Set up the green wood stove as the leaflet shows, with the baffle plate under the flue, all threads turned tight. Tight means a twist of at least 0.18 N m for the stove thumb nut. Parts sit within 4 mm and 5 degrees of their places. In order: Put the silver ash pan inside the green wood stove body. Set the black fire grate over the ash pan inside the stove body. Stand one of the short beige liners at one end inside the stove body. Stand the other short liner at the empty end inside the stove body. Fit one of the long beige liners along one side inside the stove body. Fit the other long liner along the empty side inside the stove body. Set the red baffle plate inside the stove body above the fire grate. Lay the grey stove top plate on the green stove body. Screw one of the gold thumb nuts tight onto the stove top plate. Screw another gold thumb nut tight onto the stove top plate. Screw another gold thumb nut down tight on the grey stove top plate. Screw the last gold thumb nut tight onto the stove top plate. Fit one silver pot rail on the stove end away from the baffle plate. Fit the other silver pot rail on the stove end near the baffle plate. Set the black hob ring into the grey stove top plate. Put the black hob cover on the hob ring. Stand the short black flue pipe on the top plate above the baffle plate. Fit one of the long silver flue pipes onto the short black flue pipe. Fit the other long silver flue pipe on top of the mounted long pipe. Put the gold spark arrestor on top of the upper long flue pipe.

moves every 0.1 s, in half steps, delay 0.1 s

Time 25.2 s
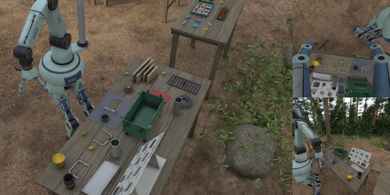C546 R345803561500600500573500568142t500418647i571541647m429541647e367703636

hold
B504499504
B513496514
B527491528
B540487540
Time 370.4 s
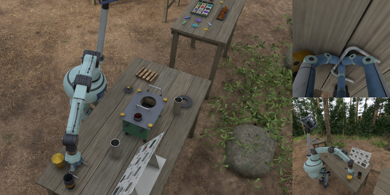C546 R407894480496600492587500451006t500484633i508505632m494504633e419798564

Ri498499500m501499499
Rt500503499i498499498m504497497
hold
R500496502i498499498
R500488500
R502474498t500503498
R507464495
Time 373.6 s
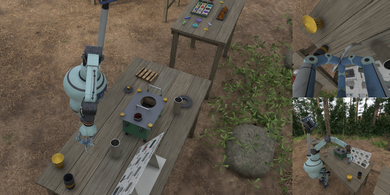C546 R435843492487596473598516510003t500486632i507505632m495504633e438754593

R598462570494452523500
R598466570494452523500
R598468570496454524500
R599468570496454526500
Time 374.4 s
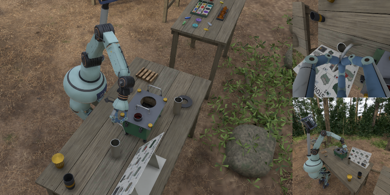C546 R474829520478586454560549563003t500486632i507505632m495504633e450741619

R594470567499466526500
R578474556500480514500
R563480544
R540488527
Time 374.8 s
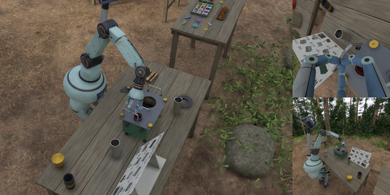C546 R494822534475581447534559573003t500486632i507505632m495504633e454740627

R525494519502500500500
R511496508
hold
hold
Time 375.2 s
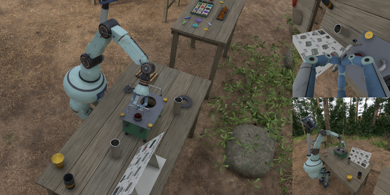C546 R500820539475581447534559574003t500486632i507505632m495504633e456740628

R492508486492500497500
R486518473487500494500
R481528466487498492500
R482536464487498494500
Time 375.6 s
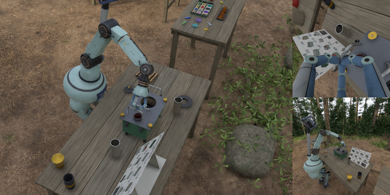C546 R499822535477579443535561571003t500486632i507505632m495504633e455740627

R488540478
R494540489496500497500
R499534496
R500528500500500500500
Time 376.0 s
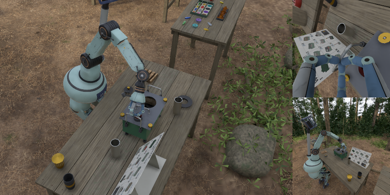C546 R496830530480576438537564567003t500486632i507505632m495504633e456741625

R500528502
R500530502
R500526500
R500516500
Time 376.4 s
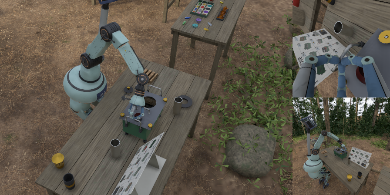C546 R496837530480576438537564567003t500486632i507505632m495504633e458743623

R500506500
R500502500
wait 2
Rt500504497i494496496m506496495
Rt500501500i499500500m501500500
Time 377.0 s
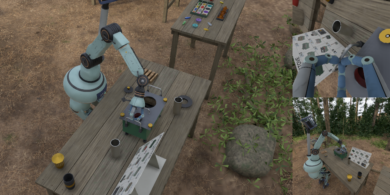C546 R496839530480576438537564567003t500486632i507504632m495504633e459744622

Rt500498500i502501500m498501500
Rt500496500i504502500m496502500
Rt500489500i510506499m487507499
Rt500478502i518510500m480511499
Rt500484501
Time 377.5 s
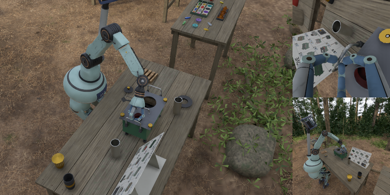C546 R496839530480576438537564567018t500479633i513508632m488508633e459744622

Rt500494500m488506500
Rt500502499
hold
R500494500
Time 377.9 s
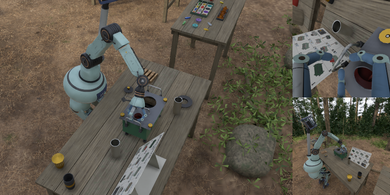C546 R496839530480576438537564567046t500468633i526515633m474516633e459744622

R500482500
R500464500
R500450500
R500448500
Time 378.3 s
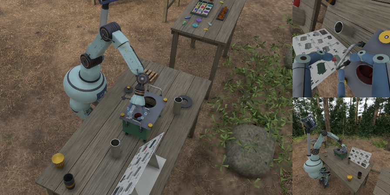C546 R496833530480576438537564567046t500469633i526515633m473516633e457743623

R500456500
R500468500
R500478498
R500488500
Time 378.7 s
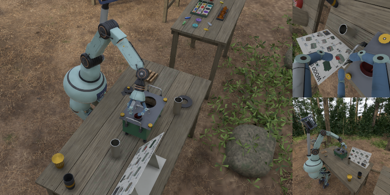C546 R496825530480576438537564567046t500469633i527515633m473516633e455740626

hold
R500500500
hold
hold
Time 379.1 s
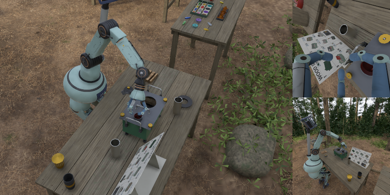C546 R496824530480576438537564567046t500469633i527515633m473516633e454740626

hold
hold
hold
Rt500498502i502501502m498501502
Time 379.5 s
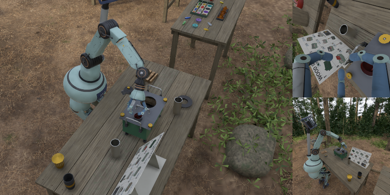C546 R496824530480576438537564567046t500469633i527515633m473516633e454740626

Rt500488509i511507509m489506509
Rt500471515i527516515m473515515
Rt500461512i536521512m464521512
Rt500465505i533519505m467519505
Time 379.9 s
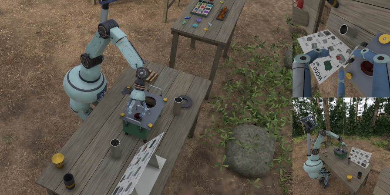C546 R496824530480576438537564567099t500443647i550529647m450529647e454740626

Rt500476499i521512499m479512499
Rt500487498
Ri504502499
hold
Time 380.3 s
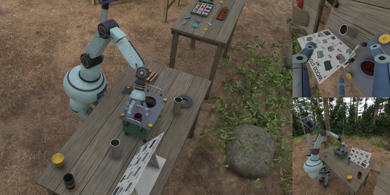C546 R496824530480576438537564567142t500419647i570541647m430541647e454740626

hold
hold
R512498510513500496500t500502500i498499500m501499500
R526496523526500492500
